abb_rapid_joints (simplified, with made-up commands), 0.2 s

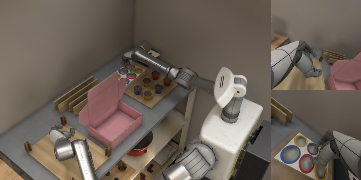R joints 56 31 -14 45 32 -63 8, 863 -421 86, -1 0 -100, 100 -6 -1, 21, tips 14 25 134, 16 76 135, 7 47 80, -10 44 71. L joints 30 55 -19 104 68 -45 63, 726 280 210, 17 -81 -56, -98 -20 -1, 34, tips 13 -16 134, 16 -85 136, 6 -47 80, -11 -44 72. Torso joints 763. Base. Camera -158 1032 1501, 41 -62 -67, -82 -57 4
T_ROB_R: MoveAbsJ [56.3,30.6,-14.4,45.3,32.4,-62.7,7.9], v10, fine, tool0;
T_ROB_R: g_MoveTo 20.6;
T_ROB_R: Set_thumb [14.4,25.0,133.9];
T_ROB_R: Set_index [16.2,76.5,135.1];
T_ROB_R: Set_middle [6.8,47.1,79.9];
T_ROB_R: Set_ring [-10.4,43.6,70.8];
T_ROB_L: MoveAbsJ [29.5,54.5,-19.1,104.3,67.8,-44.5,63.1], v10, fine, tool0;
T_ROB_L: g_MoveTo 33.9;
T_ROB_L: Set_thumb [13.0,-16.3,133.8];
T_ROB_L: Set_index [16.4,-85.5,135.6];
T_ROB_L: Set_middle [6.5,-47.3,80.2];
T_ROB_L: Set_ring [-10.9,-43.5,71.8];
Set_torso [763.4];
Set_base [0.0,0.0,0.0];

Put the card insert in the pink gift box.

T_ROB_R: MoveAbsJ [56.2,30.5,-14.5,45.4,32.2,-62.3,8.0], v10, fine, tool0;
T_ROB_R: g_MoveTo 22.5;
T_ROB_R: Set_thumb [14.0,23.8,134.0];
T_ROB_R: Set_index [15.8,77.7,135.2];
T_ROB_R: Set_middle [6.7,46.8,79.8];
T_ROB_R: Set_ring [-10.4,43.6,71.0];
T_ROB_L: MoveAbsJ [29.6,54.5,-19.1,104.2,67.9,-44.5,63.0], v10, fine, tool0;
T_ROB_L: g_MoveTo 34.3;
T_ROB_L: Set_thumb [12.7,-16.4,133.8];
T_ROB_L: Set_index [16.3,-85.6,135.6];
T_ROB_L: Set_middle [6.4,-47.3,79.5];
T_ROB_L: Set_ring [-10.9,-42.8,71.3];
Set_base [0.1,0.1,0.0];
